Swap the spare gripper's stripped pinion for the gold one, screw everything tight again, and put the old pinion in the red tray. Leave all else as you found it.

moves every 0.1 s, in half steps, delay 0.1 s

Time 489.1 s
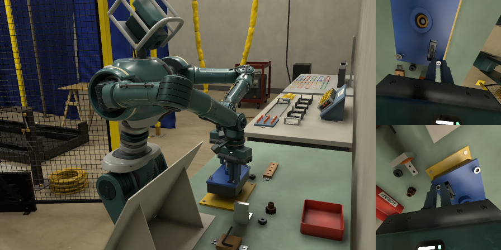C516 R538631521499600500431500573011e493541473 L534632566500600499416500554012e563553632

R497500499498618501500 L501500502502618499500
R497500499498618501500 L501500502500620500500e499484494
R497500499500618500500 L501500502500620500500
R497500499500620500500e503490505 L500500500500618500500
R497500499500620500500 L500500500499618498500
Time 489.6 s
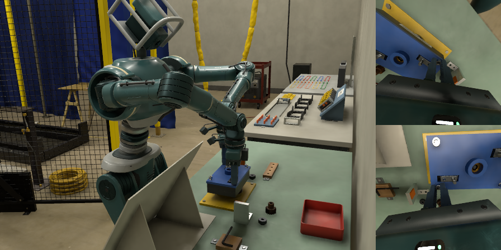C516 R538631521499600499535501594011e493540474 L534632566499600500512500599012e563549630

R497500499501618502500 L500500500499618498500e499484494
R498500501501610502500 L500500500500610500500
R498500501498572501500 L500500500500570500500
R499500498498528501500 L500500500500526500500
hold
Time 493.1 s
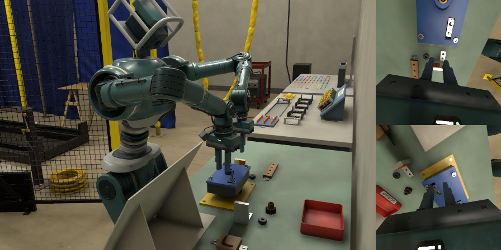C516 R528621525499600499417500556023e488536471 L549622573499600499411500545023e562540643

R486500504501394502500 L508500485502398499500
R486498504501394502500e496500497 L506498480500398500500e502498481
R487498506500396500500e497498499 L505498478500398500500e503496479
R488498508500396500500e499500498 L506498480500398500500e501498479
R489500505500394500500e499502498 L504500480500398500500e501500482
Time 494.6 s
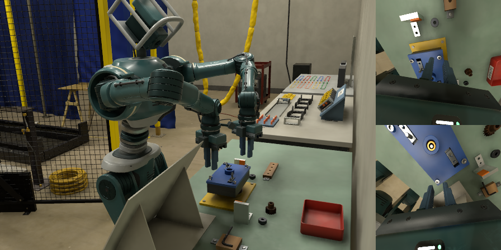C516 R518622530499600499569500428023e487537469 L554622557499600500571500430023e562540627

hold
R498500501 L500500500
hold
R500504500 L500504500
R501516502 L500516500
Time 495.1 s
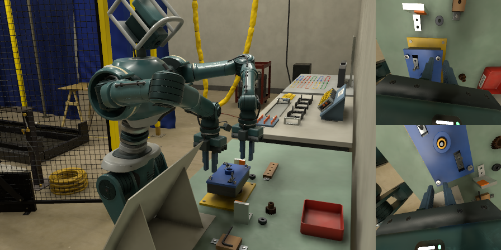C516 R518624530499600500580501439023e487538469 L555624557499600500580500440023e563541626

R501530502 L500530500499500498500
R500532500 L500532500
R500526500499500498477 L500524500500500500477
L498514501
R498504501
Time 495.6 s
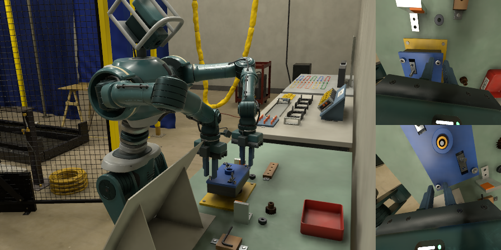C516 R518630530499600499579500439020e489542470 L554631557500600500580500440019e563545625

hold
hold
R498502501 L500502500
R500504500500508500500 L500504500500508500500
R500504500501548502500 L500504500500550500500
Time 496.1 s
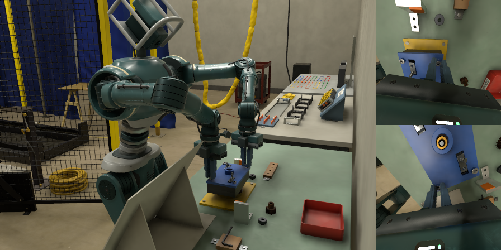C516 R518630530500600499579500439011e489542470 L554631557500600500580500440011e563545625

R500504500501594502500 L500504500500596500500e500500500
R500504500500616500500 L500504500500616500500
R500504500500620500500e499508498 L500504500500620500500e500500500
R500504500500620500500 L500504500500620500500
R500504500500620500500 L500504500500620500500
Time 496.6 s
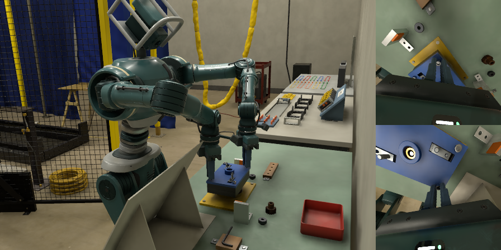C516 R518630530499600499511499401011e489544470 L554631557500600500512500401011e563545625

R500504500500620500500 L500504500500620500500e500500500
R500504500500622500500 L500504500500620500500
R500504500500622500500e498508496 L501504502500622500500e499498498
R499504498500620500500 L501504502500622500500
R499504498500620500500 L501504502500620500500
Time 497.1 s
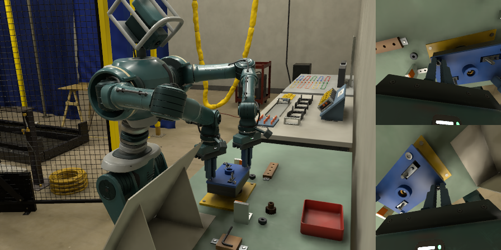C516 R518630530499600499415499447011e488547469 L554631556500600500416500446011e563546625

R499504498500622500500 L501504502500620500500e500500500
R499504498500622500500 L501504502500620500500
R499504498500620500500e497512499 L501504502500620500500
R499504498500620500500 L501504502499620498500
R499504498500620500500 L501504502499620498500e500500500
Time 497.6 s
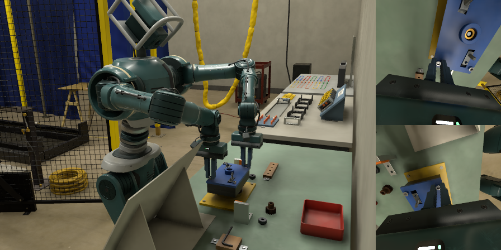C516 R518631531499600499415500553011e487550468 L554631556499600500415500552011e563546625

R499504498500620500500 L503504501500620500500
R499504498500622500500 L503504501502620499500e500498500
R499504498500622500500e498516501 L503504501499620498500
R497504499500620500500 L503504501499622498500
R497504499500620500500 L503504501499622498500e500502500
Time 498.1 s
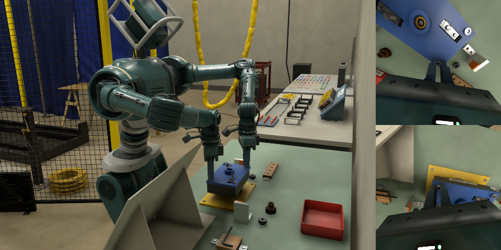C516 R518631530500600499511501599011e486554467 L554631556500600499510501600011e563546625

R497504499501620502500e498512501 L503504501500620500500
R498504501501620502500 L502504499500620500500
R500504500501612502500 L502504499499612498500
R500504500501572502500 L502504499499570498500
R500504500500528500500 L502504499500526500500
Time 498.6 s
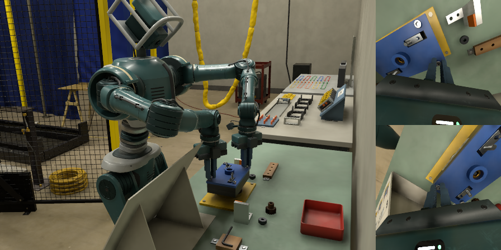C516 R518631530499600499593501536011e485558466 L554631557500600500593500536011e563547626

hold
hold
R500504500500500500510 L502504499500500500510
R500504500500500500505 L502504499500500500504
hold
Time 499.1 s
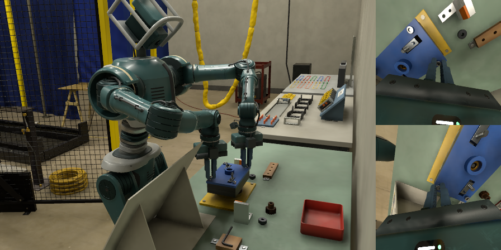C516 R518631530499600499597501524013e485559466 L554631557500600500597500525011e563547626

R500500500
R500498500500492500500 L500498500500492500500
R500498500500450500500 L500498500500450500500e499490498
R500500500500406500500 L500500500500406500500
R500500500501384502500e505480502 L500500500500386500500
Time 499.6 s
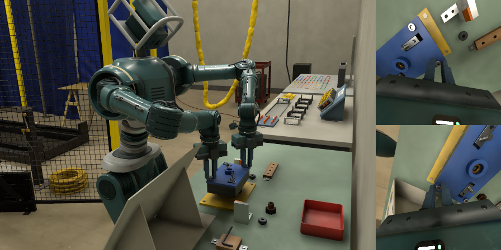C516 R518631530499600499592501539016e485558466 L554632557500600500591500540015e563546625

R500500500501380502500 L500500500500382500500
R500500500500382500500 L500500500500380500500e500498500
R500500500500382500500 L500500500500380500500
R500500500500380500500 L500500500500382500500
R500500500500380500500e506482504 L500500500500382500500e500498500
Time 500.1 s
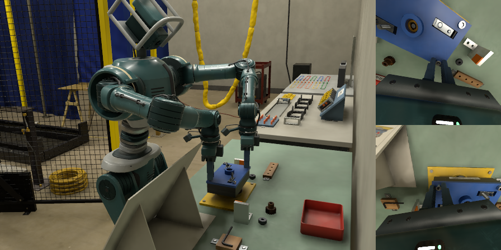C516 R518631530499600499507501600016e486554467 L554631557500600500505500600015e563546625

R500500500500380500500 L500500500500380500500
R500500500500382500500 L500498500500380500500e500498500
R500500500500382500500 L498500501500380500500
R500498500500380500500 L500500500500380500500e500498500
R500500500501380502500 L500500500501382502500
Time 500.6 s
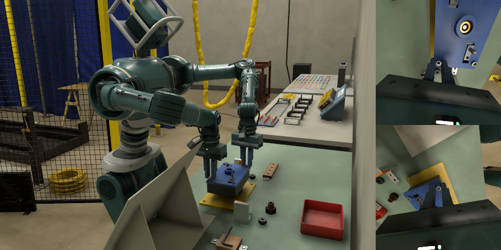C516 R518631530499600499413500549016e487550468 L554631557500600500412501548015e563546626

R500500500500382500500 L500500500500382500500e499492498
R500500500500382500500e504484505 L500500500500380500500
R500500500500380500500 L499500498500380500500
R500500500500380500500 L500500500500382500500
R500500500498380501500 L500500500500382500500
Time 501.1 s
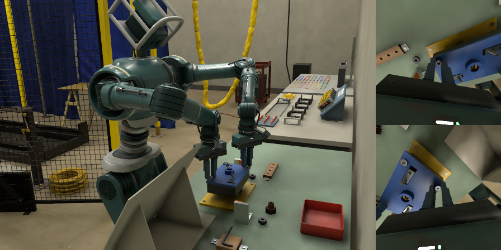C516 R518631530499600499418499443016e488547469 L554631557500600500419500442015e563545625

R500500500498382501500 L500500500498380501500e500498504
R500500500501382502500e505484506 L500500500498380501500
R500500500501380502500 L500500500500382500500
R500498500500380500500 L500500500500382500500
R500500500500382500500 L500500500500380500500
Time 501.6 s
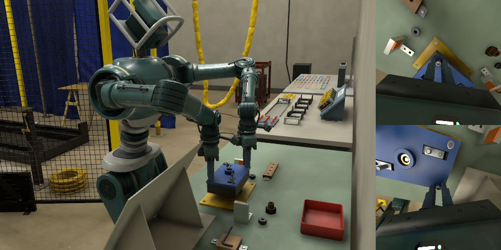C516 R518631530499600499516499401016e489544470 L554631557500600500517499401015e563545625

R500500500500390500485 L500498500500388500485e499496498
R500500500500430500500 L500500500500430500500
hold
R500500500500496500500
R500500500
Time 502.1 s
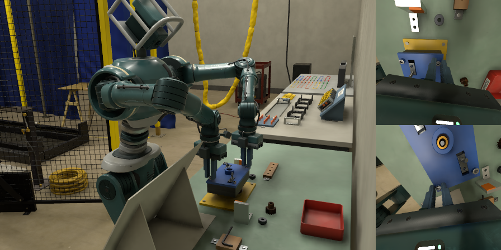C516 R518631530499600499579500439016e489543470 L554631557500600500580500440011e563545625

hold
hold
hold
R500500500500508500500 L500500500500508500500
R500500500500550500500 L500500500500550500500
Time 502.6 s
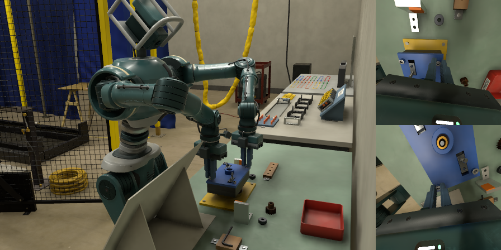C516 R518631530499600499580500439011e489543470 L554631557500600500580500440011e563545625

R500502500500596500500e500504500 L500500500500594500500e501504502
R500502500500616500500 L500500500500614500500
R500502500500618500500 L500500500500618500500e500498500
R500502500500618500500 L500500500500620500500
R500502500500620500500 L500500500500620500500e500500500
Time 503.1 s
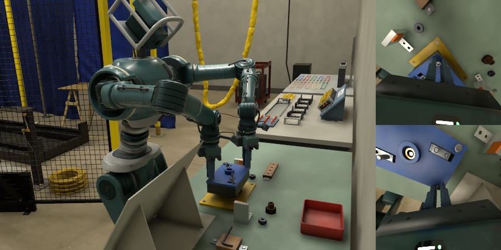C516 R518631530499600499511499401011e489544470 L554631557500600500512500401011e563546625

R500502500499620498500 L498500501500618500500
R500502500499618498500e496506497 L498500501500618500500e501496502
R500502500500618500500 L499500503500620500500
R499500498500620500500 L501500502500620500500
R499500498500620500500 L501500502502618499500e500498500
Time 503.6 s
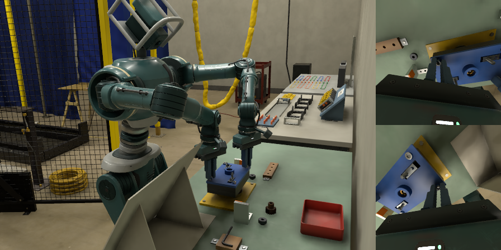C516 R518631530499600499415499447011e488547469 L554631556500600499415499447011e563546625

R499500498500620500500 L501500502502618499500
R499500498500620500500e496508497 L501500502500620500500e500498500
R499500498500620500500 L501500502499620498500
R499500498500618500500 L501500502501618497500
R499500498500618500500 L501500502501618497500e500498500
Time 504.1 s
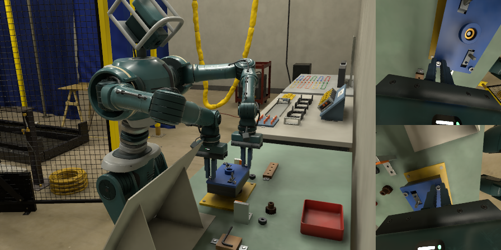C516 R518631531499600500416499554011e487550468 L554631556499600499415500553011e563546625

R499500498498620501500 L503500501500620500500
R497500499498620501500e499510498 L503500501500620500500e500496500
R497500499500620500500 L503500501499618498500
R497500499500618500500 L503500501499618498500
R497500499500618500500e497512499 L503500501499620498500e501500502
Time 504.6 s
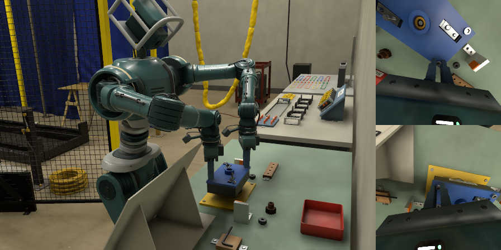C516 R518631530499600499512501599011e486554467 L554631557499600500511500599011e563546625

R498500501500620500500 L503500501499620498500
R498500501500620500500 L502500499499618498500e500498500
R498500501500610500500 L502500499499610498500
R500500500500568500500 L502500499500570500500
R500500500501526502500
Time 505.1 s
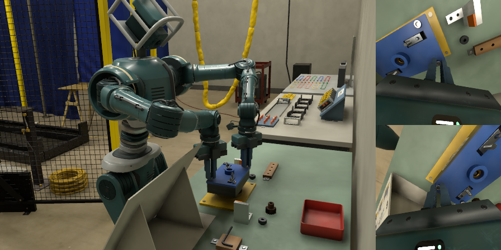C516 R518631530500600499594501535011e485558466 L554631557500600500593500536011e563547625

L502500499499504498500
R500500500500500500500
hold
hold
R500500500500500500510 L502500499500500500510
R500500500500500500505 L502500499500500500504
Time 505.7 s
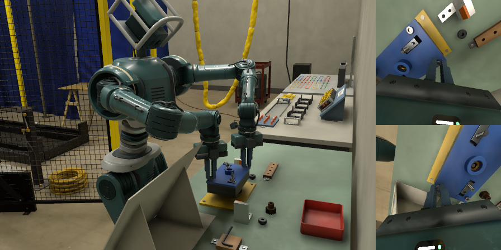C516 R518631530499600499597501524011e485559466 L554631557500600500597500525011e563547626

hold
hold
R500500500500490500500 L498500501500492500500
R500500500500450500500e505488502 L500500500500450500500e501496497
R500500500500406500500 L500500500500404500500
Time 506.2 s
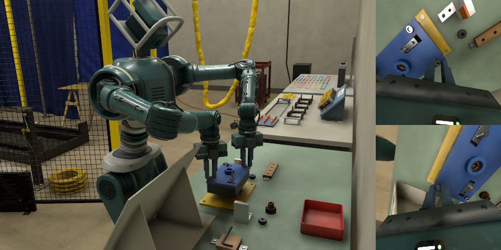C516 R518631530499600499596501527016e485559466 L554631557500600500596500527015e563547626

R498500501500384500500 L500500500500384500500e500498500
R500500500500380500500 L498500501500382500500
R500500500500382500500 L500500500500382500500e499494498
R500500500500382500500e507480506 L500502500500380500500
R500500500500380500500 L499500498500380500500
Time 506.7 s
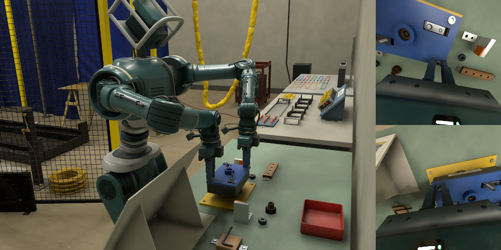C516 R518631530499600499529501596016e486555467 L554632557500600500528500596015e563546625

R500500500500380500500 L500500500500380500500
R500500500500382500500 L500500500500382500500
R500500500500382500500 L500500500500382500500e500502500
R500500500500380500500 L500500500500380500500
R500500500498380501500e507484506 L500500500500380500500e499494498
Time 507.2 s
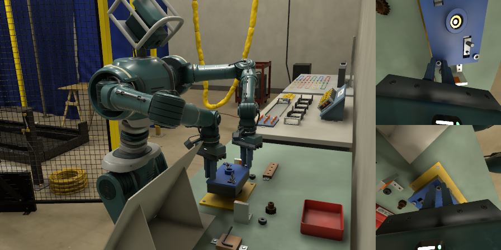C516 R518631530499600499426500568016e487551467 L554632557500600500426500567015e563546625

R500500500498380501500 L500500500500382500500
R500500500501382502500 L500500500500382500500
R500500500501382502500e504486503 L500500500500380500500e500500500
R500500500500380500500 L500500500500380500500
R500500500500380500500 L500500500498380501500e499494498
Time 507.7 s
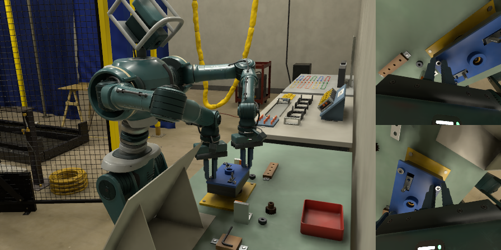C516 R518631530499600499407498463016e488548469 L554632557500600500408500462015e563546625

R500500500500382500500 L500502500498380501500
R500500500500382500500e505486506 L500500500500382500500
R500500500500380500500 L500500500500382500500
R500500500500380500500 L500500500500382500500
R500502500499380503500 L500500500500380500500e500504500
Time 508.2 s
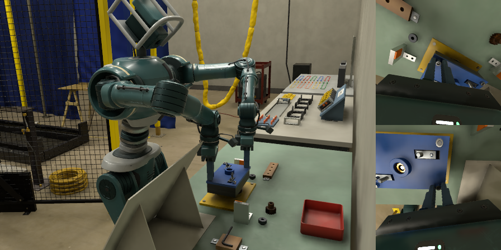C516 R518631530500600499494499400016e489544470 L554632556500600500494500400015e563545625

R500500500498380501500 L500500500498380501500
R500500500500390500485 L500500500498390501485e499496498
R500500500500432500500 L500500500500430500500
R500500500500476500500
hold
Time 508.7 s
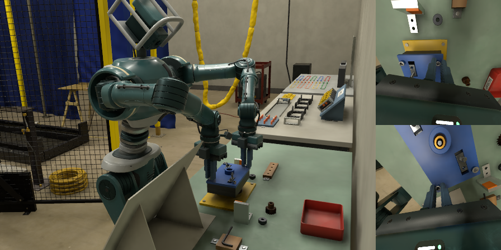C516 R518631530499600499578500438012e490543470 L554632557500600500579500439012e563545625

R498500501500508500500 L500500500500508500500
R498500501500550500500 L500500500500550500500
R498500501500594500500e499502498 L500500500500594500500
R500500500500616500500 L500500500500616500500
R500500500500620500500 L500500500500620500500e500500500
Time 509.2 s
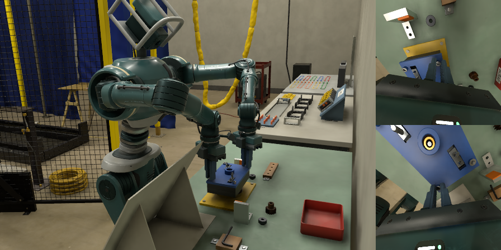C516 R518631530499600499553499415011e489543470 L554632557500600500554500416011e563546625

R500500500500620500500 L500500500500618500500
R500500500500620500500 L500500500500618500500e500498500
R500500500499620498500 L498500501500620500500
R500500500499618498500e496506497 L498500501500620500500e501496502
R500500500500618500500 L499500503500618500500
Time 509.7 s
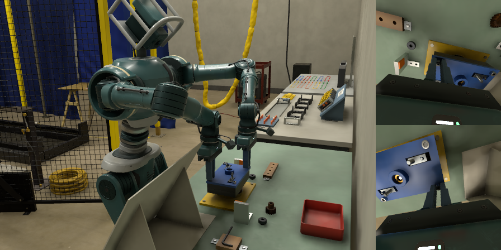C516 R518631530499600499446498416011e489546469 L554632556500600500447500415011e563546625

R499500498500620500500 L499500503500618500500
R499500498499620498500 L501500502500620500500e500498500
R499500498499620498500 L501500502500620500500
R499500498500620500500e496508497 L501500502501618497500
R499500498500618500500 L501500502501618497500
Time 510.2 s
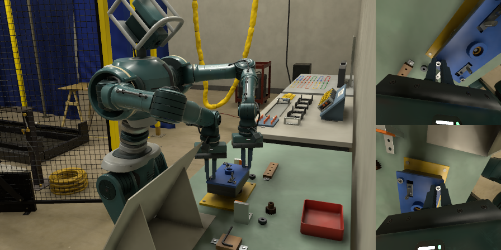C516 R518631531499600499401499512011e488550468 L554632556499600499401499511011e563546625

R499500498500618500500 L501500502500620500500e500500500
R499500498500620500500 L501500502500620500500
R497500499500620500500 L503500501499620498500e499494498
R497500499500620500500e497510499 L503500501499618498500
R497500499500620500500 L503500501499618498500
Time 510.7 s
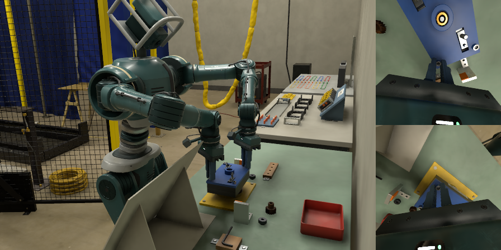C516 R518631530499600499468500595011e486553467 L554632556499600500467500594011e563546625

R497500499498618501500 L503500501499620498500
R497498499500618500500 L503500501499620498500e500498500
R497498499500620500500 L503500501499618498500
R498498501500620500500 L502500499499618498500
R498498501501610502500e497510499 L502500499499612498500e500498500
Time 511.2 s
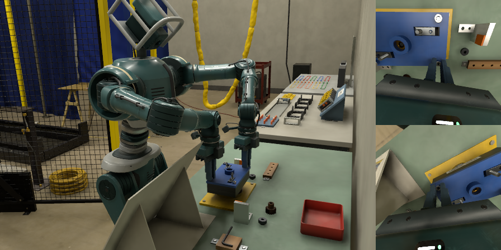C516 R518632530500600499571501570011e485557466 L554632557499600500570500571011e563547625

R498498501501568502500 L502500499499570498500
R498498501500524500500 L502500499500524500500
R500498500500504500500
hold
R500498500500500500510 L502500499499500498510
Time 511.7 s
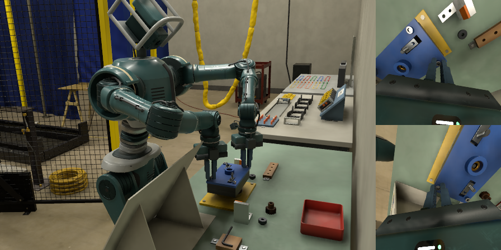C516 R518632530499600499597501524011e485559466 L554632557500600500597500525011e563546625

R498498501500500500504 L502500499499500498504
hold
R500500500
R500500500500492500500 L498500501500492500500
R500500500500450500500 L500500500500450500500
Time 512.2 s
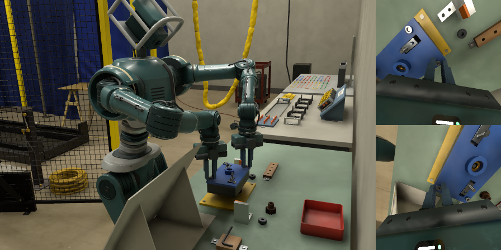C516 R518631530499600499597501524015e485559466 L555632557500600500597500525015e563546625

R500500500500404500500 L500500500498406501500e500502500
R500500500500384500500 L500500500498384501500
R500500500498382501500 L500498500501380502500e500498500
R500500500498382501500 L500500500501380502500
R500500500501380502500e506482504 L500500500500382500500e500496500
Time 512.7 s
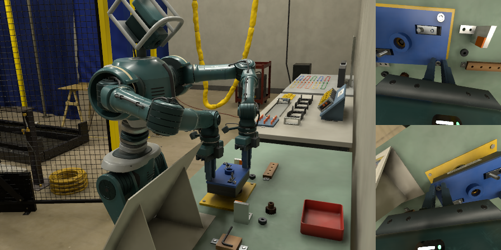C516 R518631530499600499559501581015e486556467 L554632557500600499558500582015e563547625

R500500500501380502500 L500500500500382500500
R500500500500382500500 L499498498500380500500
R502500499500382500500 L500500500500380500500e500498500
R500500500500380500500 L500500500500382500500
R500500500500380500500e504482505 L500500500500382500500e500496500
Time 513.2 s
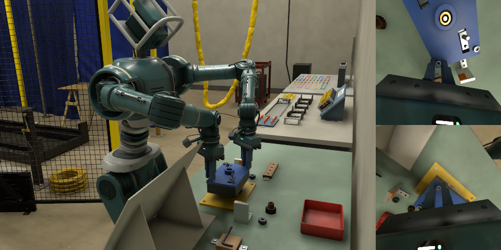C516 R518631530499600499443500582015e487552468 L554632557500600499442500581015e563547626

R500500500500380500500 L500500500501380502500
R500500500501382502500 L500500500500380500500e500500500
R500500500501382502500 L500500500500380500500
R500500500500380500500 L500500500500382500500e500498500
R500500500500380500500 L500500500500382500500
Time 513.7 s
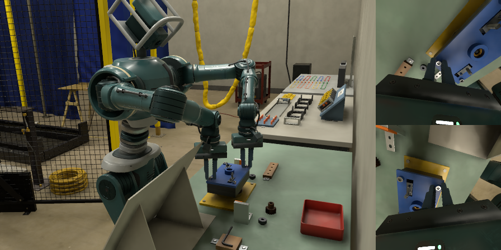C516 R518631530499600499401499484015e488548468 L554632557500600500401500483015e563547625

R500498500500382500500 L500500500500380500500e499492498
R500500500500382500500e505482506 L500500500498380501500
R500500500500380500500 L500500500498382501500
R500500500500380500500 L500500500500382500500
R500500500498380501500 L500500500501380502500
